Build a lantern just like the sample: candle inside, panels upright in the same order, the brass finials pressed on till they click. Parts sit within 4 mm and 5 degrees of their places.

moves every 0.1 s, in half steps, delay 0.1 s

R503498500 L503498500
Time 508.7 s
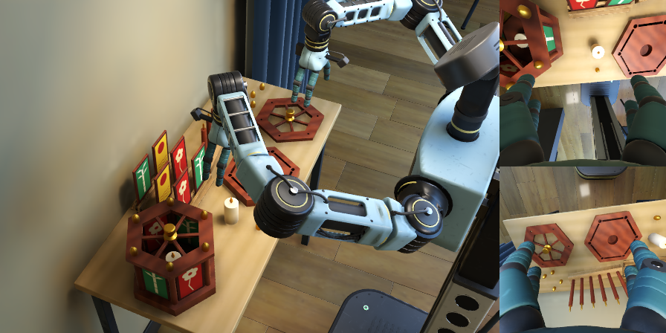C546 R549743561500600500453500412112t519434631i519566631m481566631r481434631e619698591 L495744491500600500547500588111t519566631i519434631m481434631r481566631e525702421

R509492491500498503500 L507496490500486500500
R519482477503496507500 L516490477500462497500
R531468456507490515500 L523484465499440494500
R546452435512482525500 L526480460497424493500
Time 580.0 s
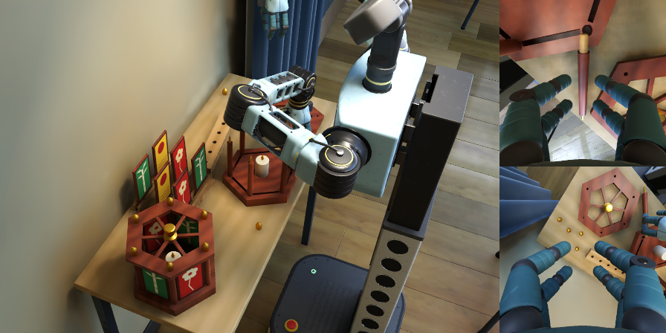C546 R525743628500600500529500404027t519478631i519522631m481522631r481478631e597711640 L543802573500600500453500588027t518522631i519478631m481478631r481522631e506721512

R501498496 L500498497
R499498494 L498498496
hold
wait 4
Re500500500 Le495534494
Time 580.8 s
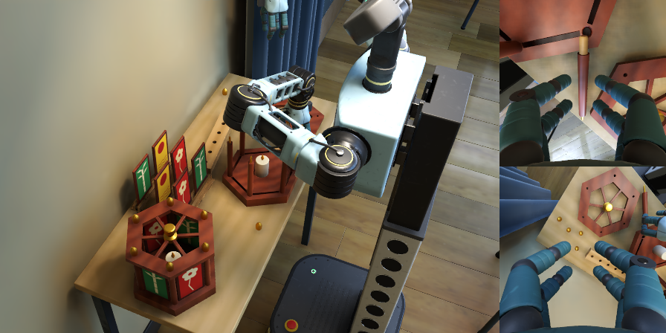C546 R525743628500600500529500404027t519478631i519522631m481522631r481478631e597710640 L543802573500600500453500588027t518522631i519478631m481478631r481522631e506721511

Le490566486
L501500498e491594479
Le499610477
Le509614477
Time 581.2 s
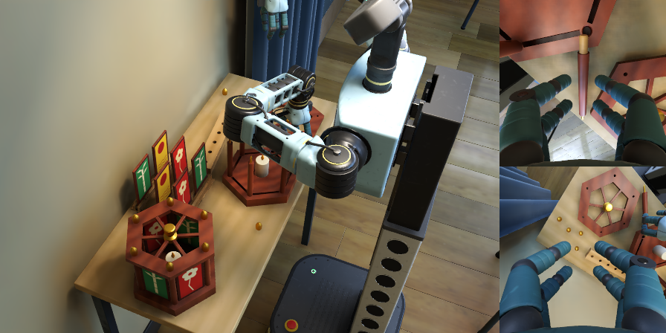C546 R525743628500600500529500404027t519478631i519522631m481522631r481478631e597710640 L543802573500600500453500588027t518522631i519478631m481478631r481522631e504728510

L501512498498500506500e522600489
L501530498493500517500
L504544498486500527500
L506550499484500530500
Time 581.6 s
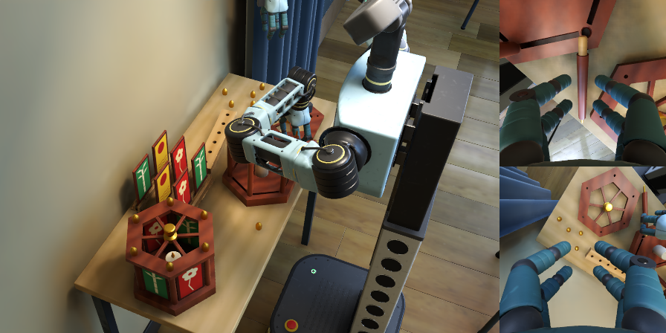C546 R525743628500600500529500404027t519478631i519522631m481522631r481478631e597710640 L543804573496600498453500588027t518522631i519478631m481478631r481522631e506743507

L504542501487500525500t500489500i500511500m500511500r500489500
L503530500493500517500t500498500i500505499m500504499r500495499
Lt500497500i500504500m500503500r500496500
Lt500495500i500505500m500505500r500495500
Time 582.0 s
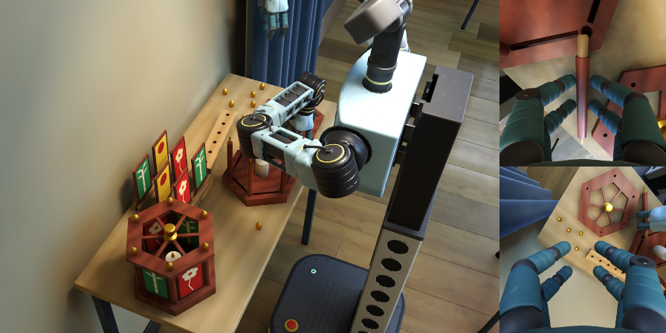C546 R525743628500600500529500404027t519478631i519522631m481522631r481478631e597710640 L543810573484598491453500588016t518517631i519484631m481484631r481516631e513745513

Lt500495500i500504500m500504500r500496500
Lt500495500i500505500m500504500r500495500
Lt500499499i500503499r500497499
Lt500496498i500508497m500508497r500492497
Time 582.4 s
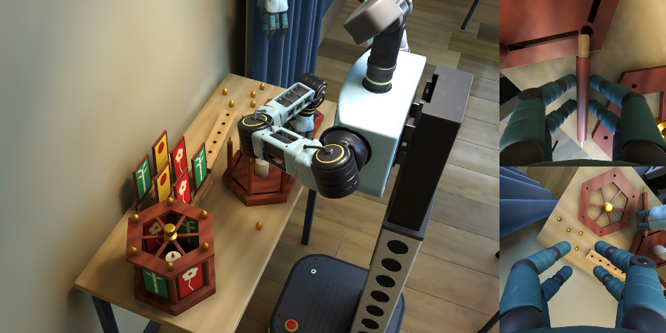C546 R525743628500600500529500404027t519478631i519522631m481522631r481478631e597710640 L543811573483598491453500588012t518514631i519486632m481485631r481514632e514745513

Lt500492496i500513494m500513494r500488494
Lm500512495r500488495
L501494498t500493497i500511495r500489495
L501486498t500494498i500510496m500510496r500490496
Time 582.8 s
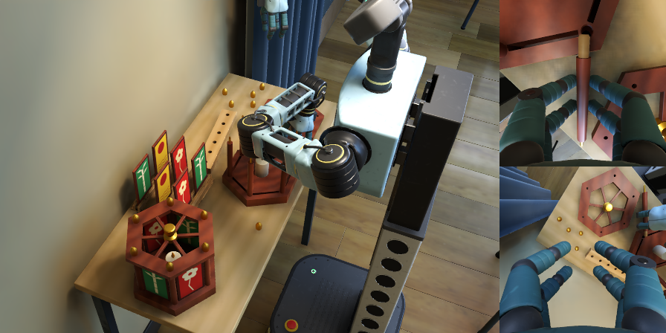C546 R525743628500600500529500404027t519478631i519522631m481522631r481478631e597710640 L543811573483598491453500588011t518514630i519487631m481486631r481513631e513745513

L501474498
L502472497m500509496
hold
L501488496t500495498i500509496r500491496
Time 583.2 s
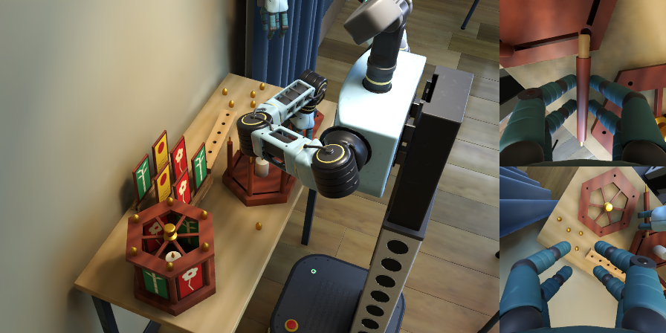C546 R525743628500600500529500404027t519478631i519522631m481522631r481478631e597710640 L543808573483598491453500588011t518514630i519487631m481486631r481513631e513744513

hold
Lm500509497
hold
hold
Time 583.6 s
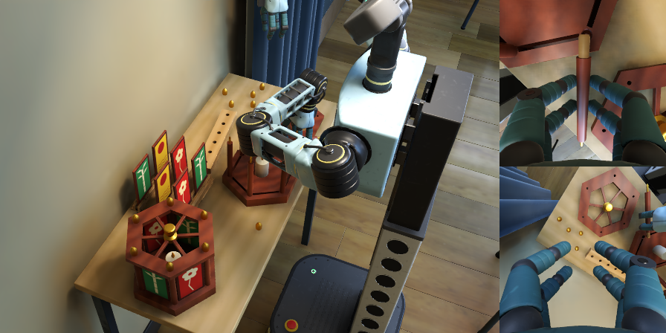C546 R525743628500600500529500404027t519478631i519522631m481522631r481478631e597710640 L543807573483598491453500588011t518514630i519487630m481486630r481514631e513743513

L501474498
L501446498
L501412498
L502392497
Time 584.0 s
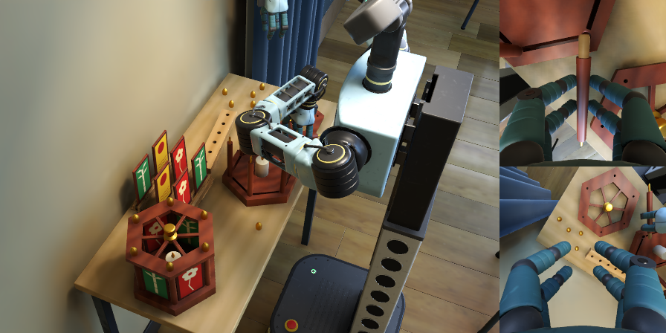C546 R525743628500600500529500404027t519478631i519522631m481522631r481478631e597710640 L543803573483598491453500588011t518514630i519487630m481486631r481513630e512742513

L500378497e487430508
L502374497e489400512
Re497502500 L502372497e491378509
L502370497e498364503
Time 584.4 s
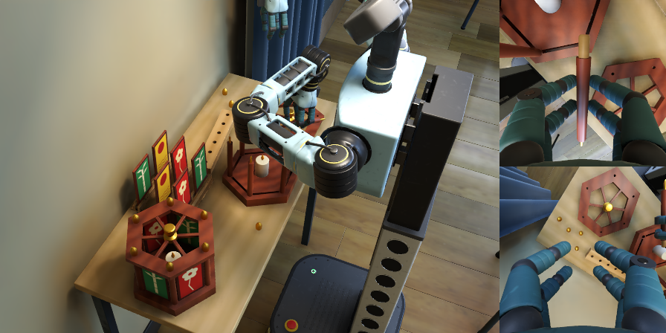C546 R525743628500600500529500404027t519478631i519522631m481522631r481478631e597710640 L543785573483598492453499588011t518514630i519487630m481486631r481513630e510733514

L502370497e507366500
L501370496e515372496
L499372494501498496500e513386485
L492374490503494492500e507396473
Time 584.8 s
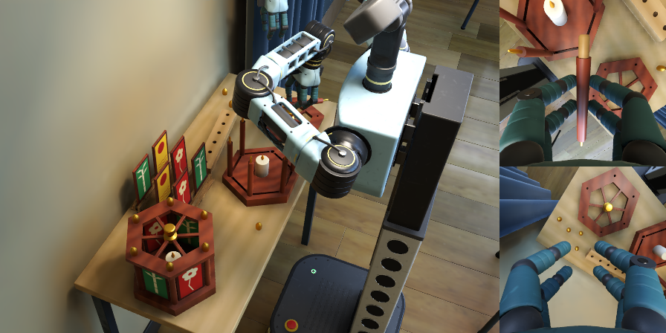C546 R525743628500600500529500404027t519478631i519522631m481522631r481478631e597711640 L543765573483598491453499588011t518514630i519487630m481486631r481513630e510713514

L473392476509488484500e478424448
L450414463514480476500
L431444449519474469500
R499494494500502500500 L419464441523472467500
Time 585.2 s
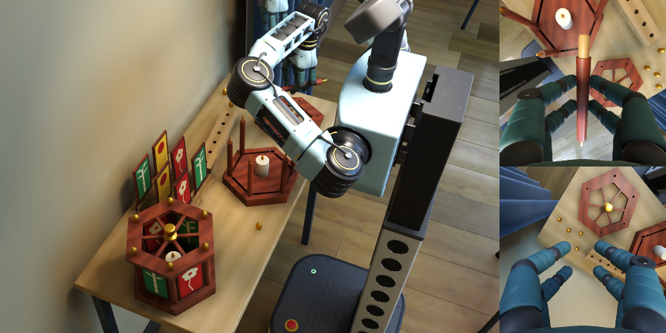C546 R525743628500600500529500404027t519478631i519522631m481522631r481478631e597711640 L539749570491600495448499585011t518514630i519487630m481486631r481513630e508699508

R497474490496504499500 L416480438524470466500
R492452480491508499500 L421486439526470467500
R480438452483516496500 L424488441527468468500
R468438421475522494500 L427490444529468469500e449560374
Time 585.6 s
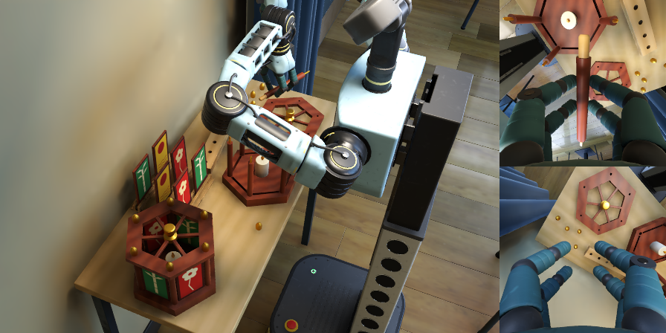C546 R524739627500600497526498404027t519478631i519522631m481522631r481478631e596710640 L526746562509599509435499576011t518514630i519487630m481486631r481513630e494703490

R454446392466530493500 L427490444531470470500
R445452376459536493500e433470480 L427492444531470470500
R443458369453540494500e441476480 L425492443531470473500
R444462368449542496500 L427492444533470474500
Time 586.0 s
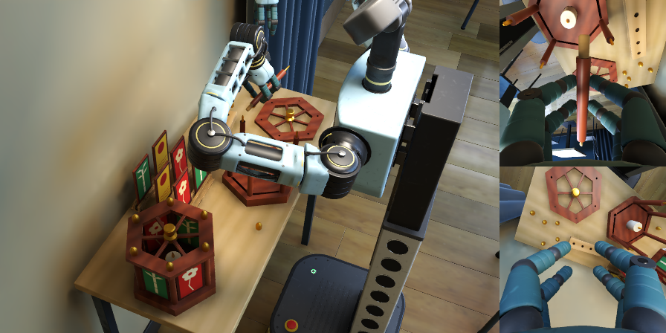C546 R517731611502598480511480403027t519478631i519522631m481522631r481478631e587706638 L515744555522594527423500564011t518514630i519487630m481486631r481513630e487711470

R444464368447544499500 L425490440533470477500
R445464366446544504500 L423490439535470478500
R444464365447544506500 L417488434537470479500
R444464365449544510500 L411488432535470481500
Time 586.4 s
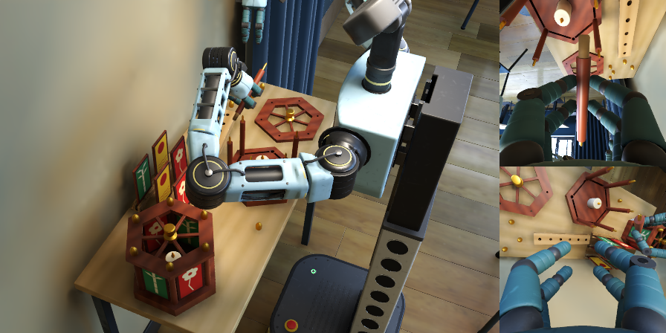C546 R508725591495590456490456411027t519478631i519522631m481522631r481478631e580703636 L504742547528584547414500551011t518514630i519487630m481486631r481513630e487719450

R444464365453540511500 L417490437530474485500
R446464369458536512500 L430492446524480490500
R453470386466528510500 L455494463515488493500
R465476411475520507500
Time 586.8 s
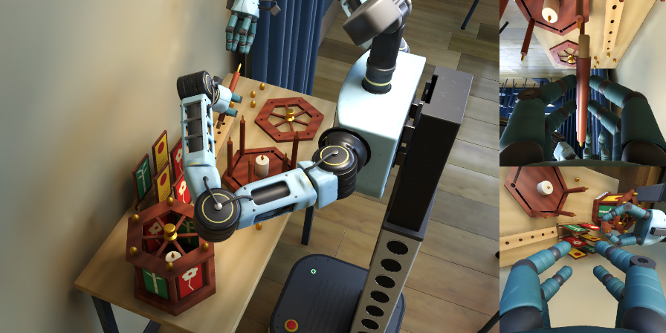C546 R498720571479577439476436427027t519478631i519522631m481522631r481478631e576704634 L491741538527572563408500539011t518514630i519487630m481486631r481513630e493725434

R479484443
R491492471492506504500
R498496489
hold
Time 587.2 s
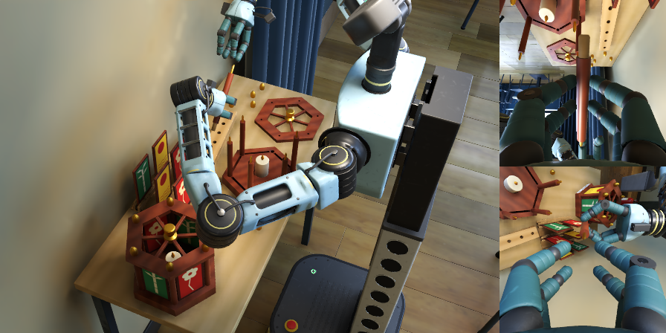C546 R494717561474571435473430434027t519478631i519522631m481522631r481478631e572703633 L489740536527571565407500538011t518514630i519487630m481486631r481513630e494726431

hold
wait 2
Lt500495499i500509497m500510496r500491497
L503500502
R504500501
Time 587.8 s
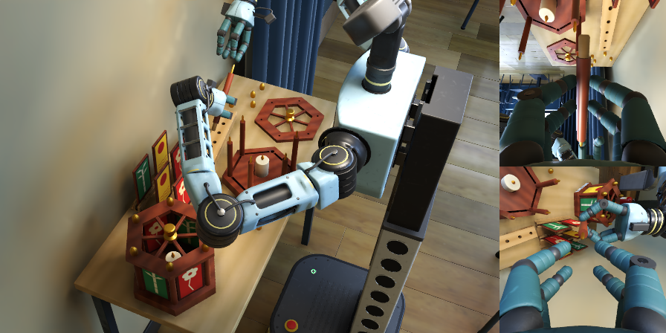C546 R494717561473571435473429435027t519478631i519522631m481522631r481478631e572703633 L489740536527571565407500538011t518514630i519487630m481486631r481513630e494726431

hold
hold
hold
hold
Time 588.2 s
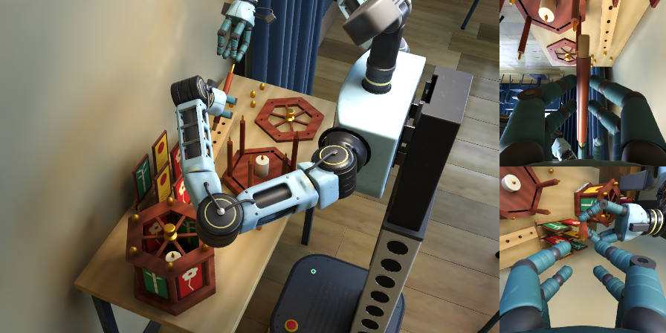C546 R494718561473571435473429435027t519478631i519522631m481522631r481478631e572703633 L489741537527571565407500538011t518514631i519487631m481486630r481514631e494726431

R498510489e495494497
R493520478
R490530469
R490534466
R488536465
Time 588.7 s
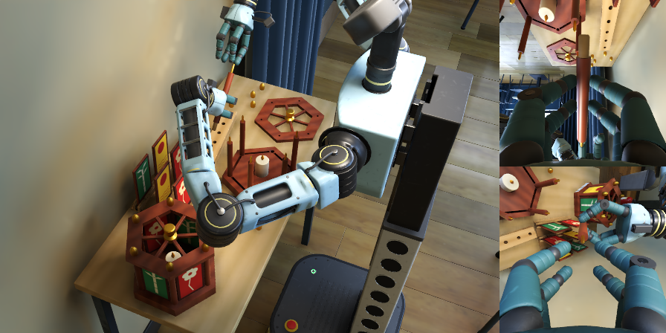C546 R493720559473571435473429435027t519478631i519522631m481522631r481478631e571703632 L489741537527571565407500538011t518514631i519487631m481486630r481514631e494726431

R488536465 L503498500
R490536466
R490532469
R494522477
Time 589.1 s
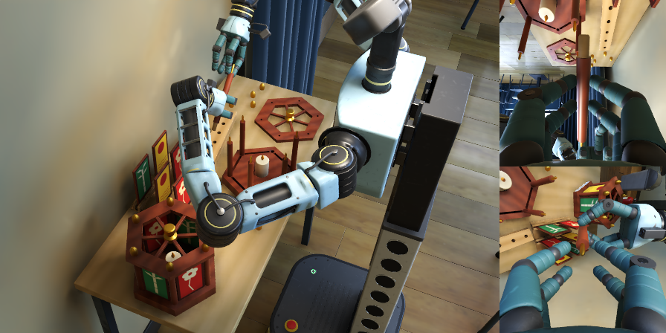C546 R491725554473571435473429435027t519478631i519522631m481522631r481478631e568704631 L489741537527571565407500538011t518514631i519487631m481486630r481514631e494726431

hold
hold
R503500500t500505500i500494500m500494500r500506500
Rt500511500i500489500r500511500
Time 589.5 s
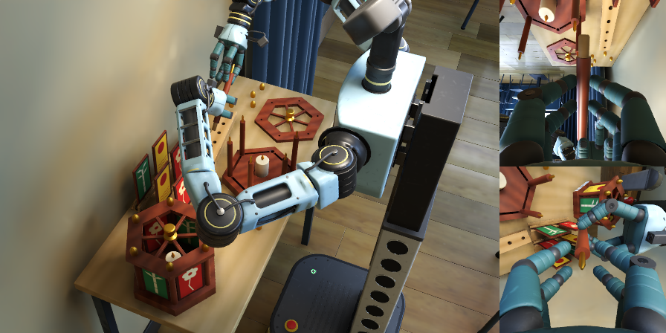C546 R490728551473571435473429435027t519478631i519522631m481522631r481478631e566704630 L489740537527571565407500538011t518514631i519487631m481486630r481514631e494726431

Rr500508500
Rt500505500i500495500m500494500r500505500
Rt500499500i500500499m500494500r500503500
Rt500504498i500492497m500494498r500506498
